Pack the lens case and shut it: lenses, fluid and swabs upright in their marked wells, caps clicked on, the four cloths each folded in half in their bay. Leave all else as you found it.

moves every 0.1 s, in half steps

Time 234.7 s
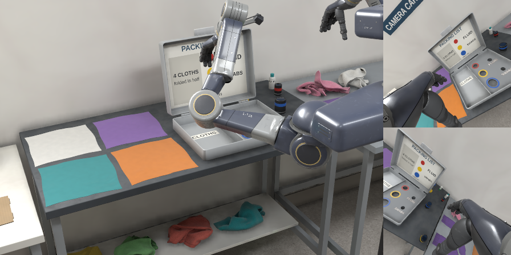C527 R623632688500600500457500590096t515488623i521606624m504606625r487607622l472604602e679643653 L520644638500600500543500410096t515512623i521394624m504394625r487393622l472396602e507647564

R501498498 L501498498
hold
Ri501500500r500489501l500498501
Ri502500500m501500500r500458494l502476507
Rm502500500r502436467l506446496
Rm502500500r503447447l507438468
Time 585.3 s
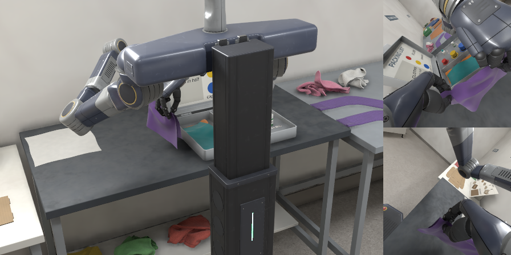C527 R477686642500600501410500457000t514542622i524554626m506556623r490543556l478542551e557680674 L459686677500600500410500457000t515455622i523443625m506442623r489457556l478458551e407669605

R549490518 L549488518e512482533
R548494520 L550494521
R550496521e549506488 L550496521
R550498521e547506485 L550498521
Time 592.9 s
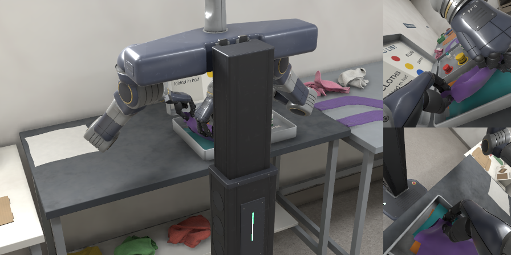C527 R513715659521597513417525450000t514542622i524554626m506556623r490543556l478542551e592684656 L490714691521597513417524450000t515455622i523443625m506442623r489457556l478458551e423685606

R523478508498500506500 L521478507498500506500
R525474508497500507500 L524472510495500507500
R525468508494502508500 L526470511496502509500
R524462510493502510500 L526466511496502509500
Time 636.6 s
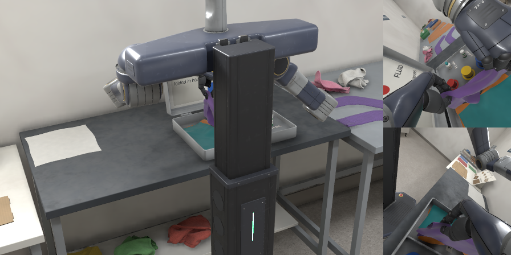C527 R526698664500600499409500459000t516537625i524548625m508549627r490543556l478542551e605682642 L510696701500600500409500460000t515455622i523444625m506442623r489457556l478458551e436660635

R488512493 L489508491
R486510492 L489510491500502500500
R484510491500502500500 L489508491
R482510490 L487508490500502500500
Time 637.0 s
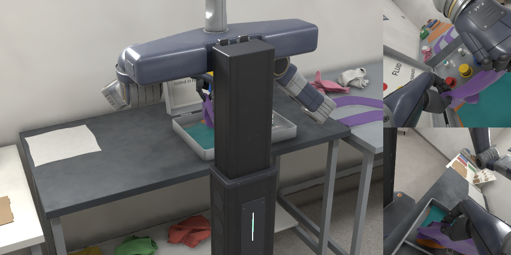C527 R523701663500600500408500460000t516537625i524548625m508549627r490543556l478542551e604684641 L507698700500600500408500460000t515455622i523444625m506442623r489457556l478458551e435662633

R487510490 L488510493
R491510492500502500500 L492510494
R497512497502500501500 L495512496
R503514499502496501500 L499514497502498501500
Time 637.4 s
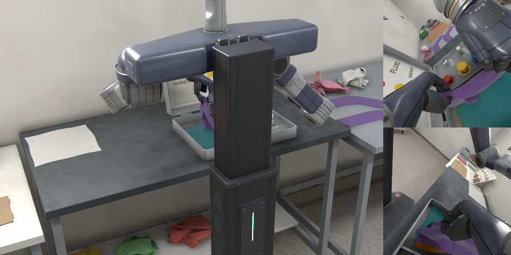C527 R521703662500600500408500461000t516537625i524548625m508549627r490543556l478542551e603685640 L506701699500600500408500461000t515455622i523444625m506442623r489457556l478458551e433664632

R508514501500496500500 L501514498502496501500
R510514502500496500500 L501514498500496500500
R510512502500496500500 L501512498500496500500
R508508501 L501510498500496500500
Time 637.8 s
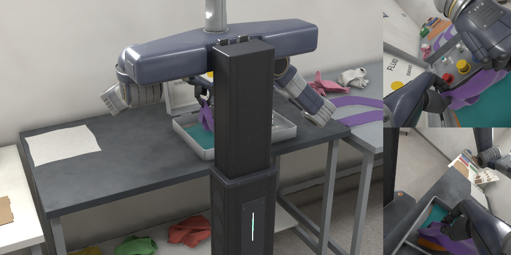C527 R523707663499600500409500458000t516537625i524548625m508549627r490543556l478542551e603686638 L506705699500600500409500458000t515455622i523444625m506442623r489457556l478458551e434666631

R506506500500498500500 L501506498
R504504500 L501504498
hold
hold
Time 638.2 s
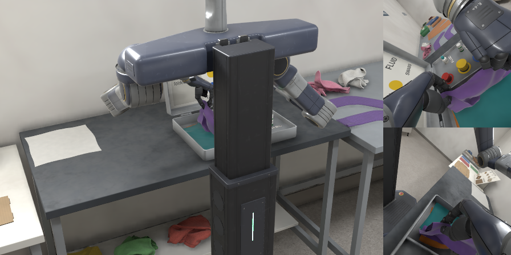C527 R524708664499600500410499457000t516537625i524548625m508549627r490543556l478542551e604686637 L506706700500600500410500457000t515455622i523444625m506442623r489457556l478458551e434666631

L499498497
hold
R497500497501500498500
R495500496 L495500496501498498500
R492502494502498496500 L491500492502498496500
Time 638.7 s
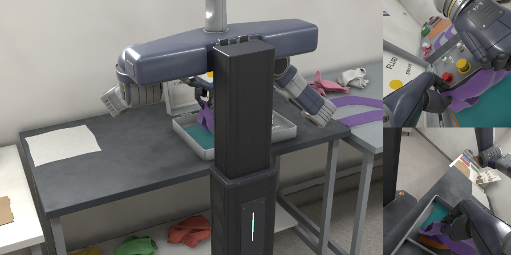C527 R524708663500600500410501457000t516537625i524548625m508549627r490543556l478542551e603686638 L506706699501600500410501456000t515455622i523444625m506442623r489457556l478458551e434667631

R486504492502498494500 L487502490502498494500
R484504491502500494500 L483506489502498494500e481510483
R483506489502500494500 L481508488502498494500
R483508489505498493500 L481510488503498493500
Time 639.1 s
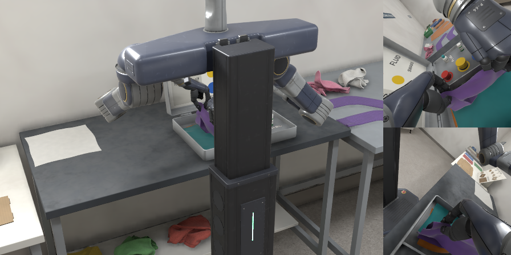C527 R520710662505600502411506456000t516537625i524548625m508549627r490543556l478542551e602686641 L502708697505600502411505455000t515455622i523444625m506442623r489457556l478458551e430669627

R482510490505498493500 L481512488505500493500
R482512490503500493500 L481510490505500493500
R483512489503500493500 L481512490503498493500
R485512489505498493500 L483514489504498491500
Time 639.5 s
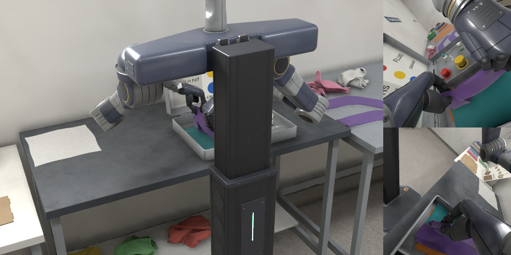C527 R517712660511599505411512455000t516537625i524548625m508549627r490543556l478542551e599686645 L499711696511599505412512455000t515455622i523444625m506442623r489457556l478458551e427675621

R484514491506498492500 L483512489504500491500
R484514491506500492500 L482514490504500491500
R484514491504500491500e486496527 L482516490504498491500i499509497
R487514490504498491500 L485514489506498492500
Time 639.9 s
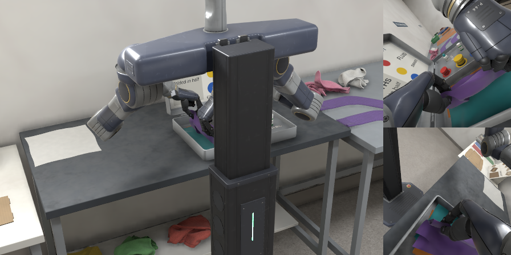C527 R514716659518598509413520455000t516537625i524549625m508549627r490543556l478542551e596686650 L495714694518598509413520454000t515455622i524444625m506442623r489457556l478458551e425680615

R491512492506498492500 L486512492506498492500
R492510494506498492500 L488512493503498493500t502489496
R493506495 L492508492502500494500
R495504496502500496500 L495504496502500496500
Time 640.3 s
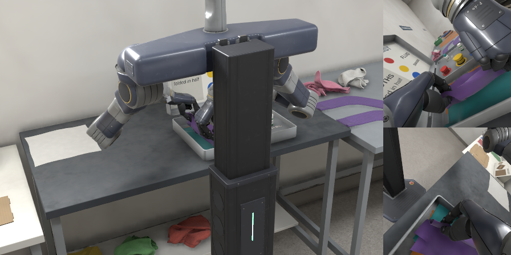C527 R512718658522597512415525455000t516537625i524549625m508549627r490543556l478542551e593685654 L493716693523597512415526455000t515455622i524444625m506442623r489457556l478458551e425684609

L499502497m500504498
hold
Li498509497
L499500497503500499500
hold
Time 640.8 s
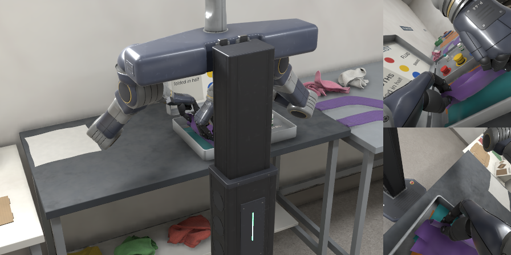C527 R512718658523597512415526455000t516537625i524549625m508549627r490543556l478542551e592685654 L493717693523596512415526455000t516455622i524444625m506442623r489457556l478458551e425685608

L499498497500500500500
L501498498t501488495
hold
R503496499 L503496499
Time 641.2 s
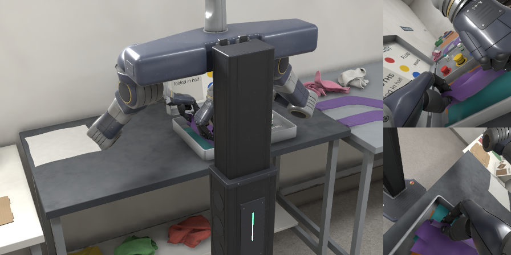C527 R512718658523597512415526455000t516537625i524549625m508549627r490543556l478542551e592685654 L493717693523596512415526454000t515455622i524444625m506442623r489457556l478458551e425685609

R506492500 L504492500499500502500
R510488502499500502500 L508488501498500504500
R512484503498500504500 L510486502498500504500
R514482504498500504500 L511484505498500504500
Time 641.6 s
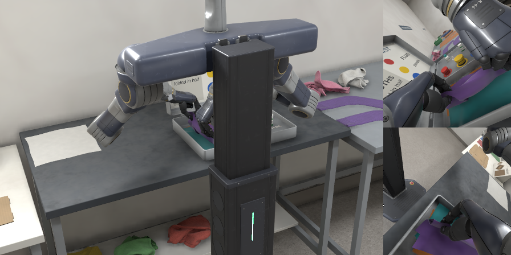C527 R514716659522597511414524455000t516537625i524549625m508549627r490543556l478542551e594685653 L495715694521597511414524454000t515455622i524444625m506442623r489457556l478458551e425683611

R514482504498500504500 L513482505498500504500
R516482504498500504500 L514484504498500504500
R516484504498500504500 L511484505498500504500e500480522
R515484506498500504500 L513486505498500504500
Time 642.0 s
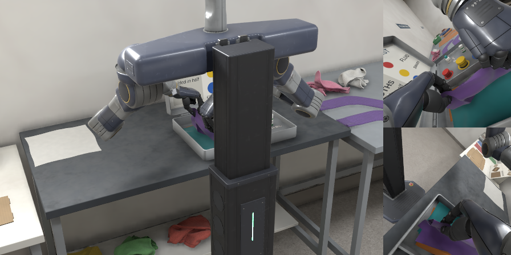C527 R517712660519598510414521454000t516537625i524549625m508549627r490543556l478542551e597684651 L497711695518598510414521454000t515455622i525444625m506442623r489457556l478458551e425679615

R515482506 L514486504498500504500
R517482505497498503500 L514484504
R517484505 L513484505498498504500
R517486505498500504500 L516486504
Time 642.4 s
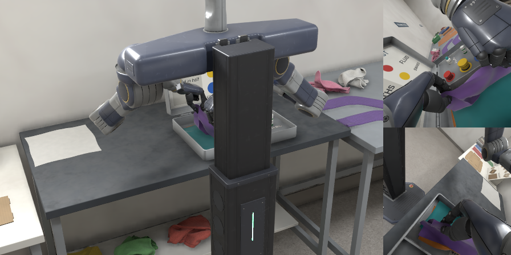C527 R521708662516598508414518453000t516537625i524549625m508549627r490543556l478542551e600682650 L500708697516598508413518453000t515455622i525444625m506442623r489457556l478458551e426676620

R519488506498500504500 L516486504498500504500
R521492507498498504500 L516488504498498504500
R520496509499496502500 L517490505498496504500
R518498508499496502500 L516494504499496502500
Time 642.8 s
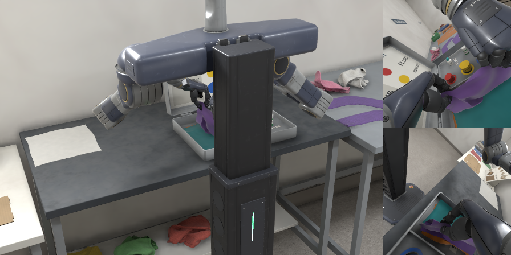C527 R525707664513599507414515452000t516537625i524549625m508549627r490543556l478542551e603682647 L504706698513599507414515452000t515455622i525444625m506442623r489457556l478458551e429673624

R515502506500496500500 L510500502500496500500
R508512501501496498500 L503510499501496498500
R501520498502496496500 L498516495503496499500
R495518496502498496500 L492516492503498497500
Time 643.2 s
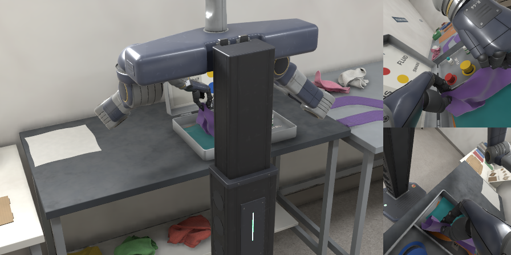C527 R528709666514599508415516449000t515537625i524549625m508549627r490543556l478542551e604682645 L506708699513599508415515449000t515455622i525444625m506442623r489457556l478458551e429675623

R492514494 L490510493502498496500
R492510494503500499500 L492506494
R493506495 L493504495
hold
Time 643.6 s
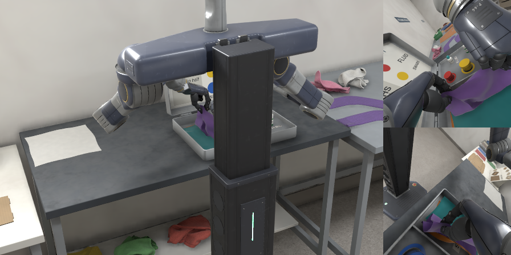C527 R526712665515598509416518449000t515537625i524549625m508549627r490543556l478542551e603683645 L504710698514599508416517448000t515455622i525444625m506442623r489457556l478458551e429677621

hold
hold
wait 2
R498502495 L497500497
R494504493501498498500 L494502493501500498500
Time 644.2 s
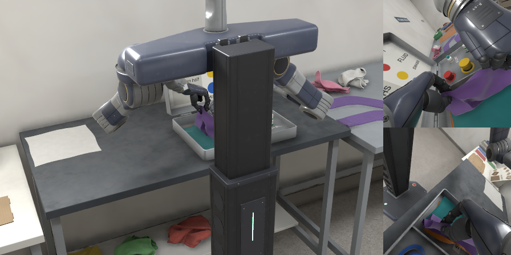C527 R526712665515598509416518449000t515537625i524549625m508549627r490543556l478542551e603683645 L503710698514599508416517449000t515455622i525444625m506442623r489457556l478458551e429677621

R492506494 L491504492
R490508493 L488504493501500498500
R488508493 L489506491503500499500
R487508490501500498500 L489506491503500499500
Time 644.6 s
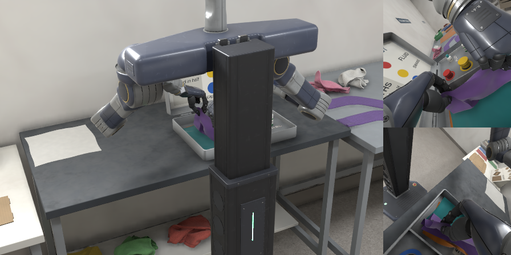C527 R523714664516598510416518448000t515537625i524549625m508549627r490543556l478542551e601683646 L501712697516598510416518449000t515455622i525444625m506442623r489457556l478458551e427679618

R487508490 L488506493501500498500
R486508492503500497500 L488508493502500496500e491504490
R486508492 L486508492
R487508490502500496500 L487508490502500496500
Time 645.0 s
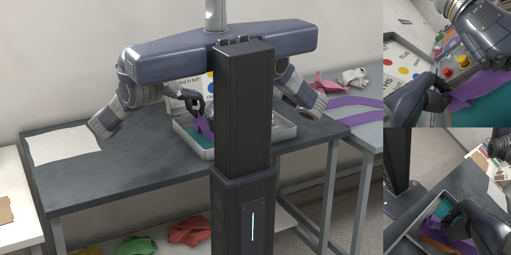C527 R521716662518598511417521449000t515537625i524549625m508549627r490543556l478542551e599684648 L499714695518598511417521449000t515455622i525444625m506442623r489457556l478458551e425680615

R487508490 L489508491
R486508492503500497500 L488506493503500497500
R486508492503502497500 L486506492503502497500
R487506490502502496500 L486508492502502496500
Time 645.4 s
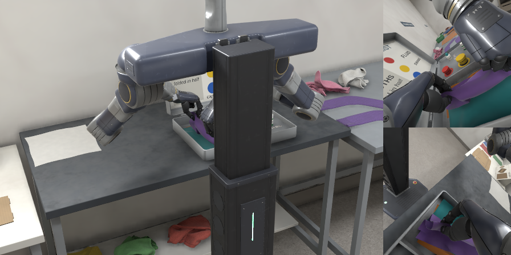C527 R518718661520597512417524450000t515537625i524549625m508549627r490543556l478542551e597685650 L496716694520597512417524450000t515455622i525444625m506442623r489457556l478458551e425683611

R487504490502502496500 L490508493502502496500
R490504493 L490504493
R492502494 L492502494501502498500
R495502496503500499500 L495502496
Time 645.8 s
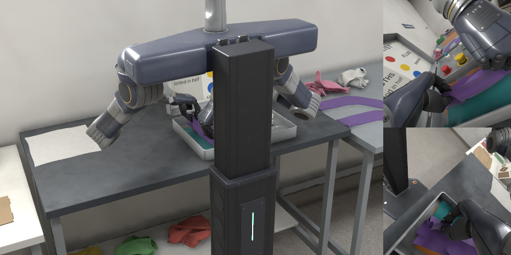C527 R516719660522597513417526450000t515537625i524549625m508549627r490543556l478542551e595686651 L494717693522597513417526451000t515455622i525444625m506442623r489457556l478458551e424684609

hold
R499500497500500500500
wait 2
R499498497 Lt501490496m500503499
R497498497t501518494i498493497m497492495r500499502l500499501 L498500495t501492497i498508497
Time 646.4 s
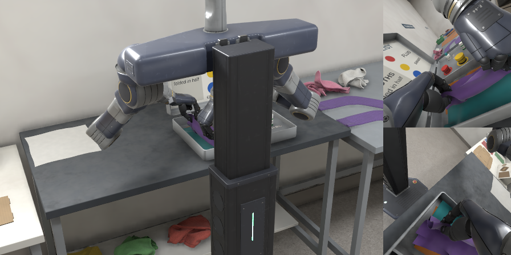C527 R515719660522597513417526451000t515537625i524549625m508549627r490543556l478542551e594686651 L494717693522597513417526451000t515455622i525444625m506442623r489457556l478458551e424684609

R496498494t500505498i500504500m498503498r500498507l501499503 Lt501496499i498505498m500502500r500501502l500500501
R494500493t500503499i500505500m498504498r500498506l501498507 L495498496t500506501i499499500m500499501r500501504l501502505
R492500494t499493500i500513500m499513499l501499505 L493498495t500513502i499494500m500496501r501503507
R492500494t499497500i499507500m500506500r500500502 L493498495i500495500m500497501r500502508l501502506
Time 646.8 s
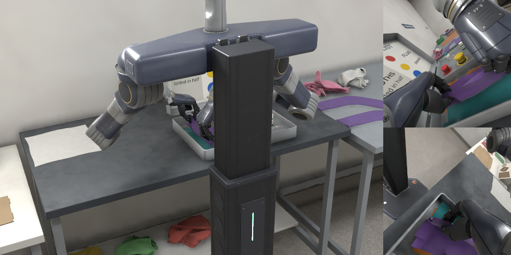C527 R514719659522597513417526451002t515538624i524554625m506555625r490540562l479540556e593686652 L493717693522597513417526451003t515460623i523443625m506441624r490459560l479460555e424685608

R492500494t500490500i499511500m500511500r500500502l500500502 L495498496t500512501i500492500m500495501
R492500494t500497500i500503500m500502500 L495498496t500506500i500496500l500500503
R492498494t500494500i500506500m500506500r500500502l500500502 L495498496t500505500i500496500m500496500l500500502
R492498492i500502500m500502500r500500502 L495498496i500497500m500497500r500500501
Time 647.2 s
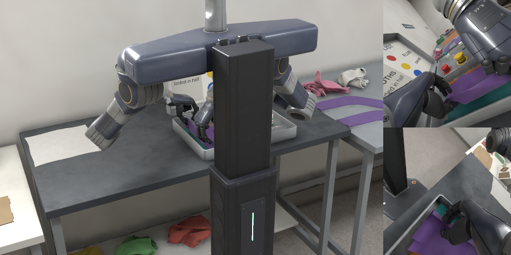C527 R512719658522597513417526451018t515531625i524563625m506563625r490540564l478540558e591687653 L492717692522597513416526451020t515471624i524436625m506436625r490460565l478461559e424685607

R492500492t500496500i500504500m500504500 L493498495
R492500492l501499501 L494498493t500502500i500498500m500498500
R493500495t500497500m500503500 L496496494
R493498495i500502500 L497496497
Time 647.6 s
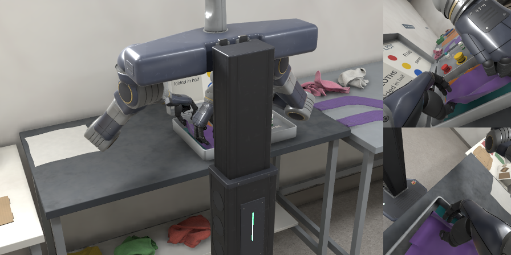C527 R510719657522597513417526451025t515527625i524567625m506567625r490540566l479539560e590687654 L491717692522597513417526451025t515473624i524433625m506433625r490460566l478461560e423685606

hold
R497500497 L497498497
R499500497
hold
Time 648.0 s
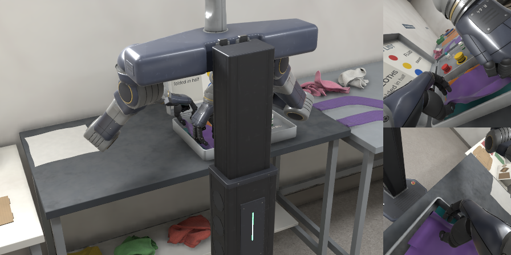C527 R510719657522597513417526451028t515526625i524568625m506568625r490540566l479539560e589687654 L490716691522597513417526451025t515473624i524433625m506433625r490460566l478461560e423685606

hold
hold
L501500498
L503500499
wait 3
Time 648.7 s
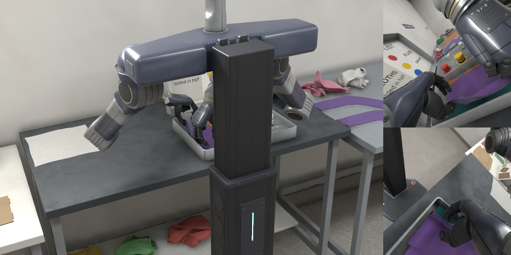C527 R510719657522597513417526451028t515526625i524568625m506568625r490540566l479539560e589687654 L491716692522597513417526451025t515473624i524433625m506433625r490460566l478461560e423685606

R499494497 L495496496
R499490497 L492492494
R497486497 L491488492
R498482495500502500500 L489486491i500499500m500499500
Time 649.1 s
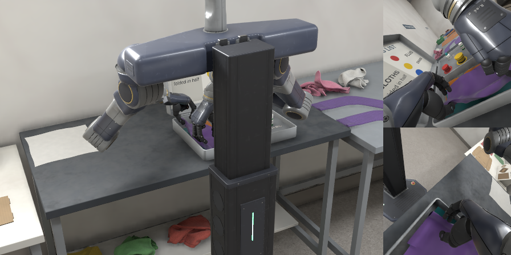C527 R509717657522597513417526451028t515526625i524568625m506568625r490540566l479539560e589687655 L489715691522597513417526451025t515473624i524433625m506433625r490460566l478461560e422685605

R500478496499504502500 L486484492500502500500
R499476497498506506500t500499500m500501500 L486480492499506502500t500501500
R498478499497508507500 L488478493498508504500
R499478497495508507500i500501500 L489480495498508504500
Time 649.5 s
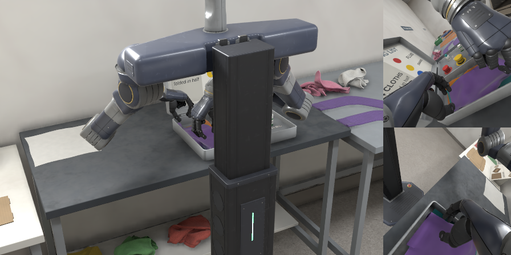C527 R509712656519598510413521455029t514525625i524568625m506569625r490540566l479539560e589687655 L486711689521597511414524455027t515474624i524432625m506432625r490460566l478461560e420683606

R499480497496508505500 L493482497498506504500
R501484498498506504500 L493482495498504504500
R501488498498504504500 L495486496499504502500
R499490497 L497490497
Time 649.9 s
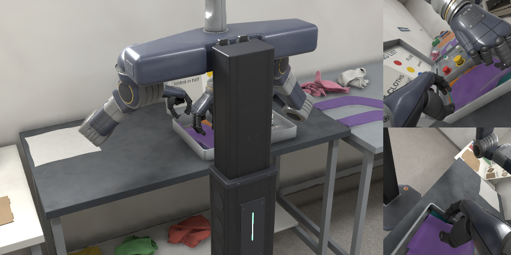C527 R509709656516598507411518458030t514525625i524569625m506569625r490540566l479539560e589688654 L484707689520598509412522457027t515474624i524432625m506432625r490460566l478461560e419681608

hold
hold
hold
R499498497 L486494492499502502500t500501500i500499500m500499500e487490499
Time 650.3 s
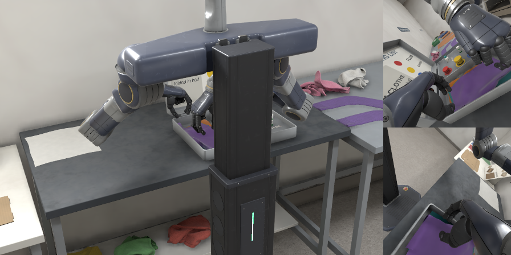C527 R509708656516598507411518458030t514525625i524569625m506569625r490540566l479539560e589687654 L484707689519598509412522458027t515474624i524432625m506432625r490460566l478461560e419681608

R499494497499500502500t501499500 L469488487498502506500t500503500i500497500m500497500
R497490497498500504500 L453482482498500506500
R496490494m500501500 L443478476497500507500t500504500i500496500m500496500
R496490494498500504500t500499500e502496505 L434478472496500509500
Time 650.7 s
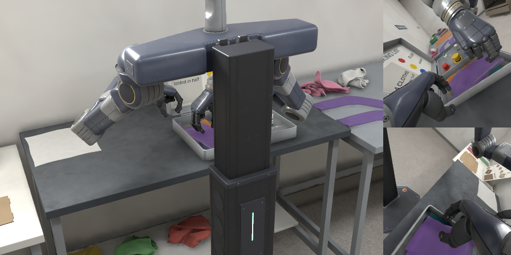C527 R508707656514599506411516457031t515524625i524569625m506570625r490540566l479539560e589688654 L473703684514599507411516458034t515478624i524428625m506428625r490460566l478461560e414678605

R496488494498502504500i500501500 L429482472496500509500t500504500i500496500m500496500
R495488496498502504500 L427488473497500507500
R495488496498500504500 L427492473497500507500t500504500i500497500m500497500e474486474
R496490494500500504500 L424498474495502507500e474486474
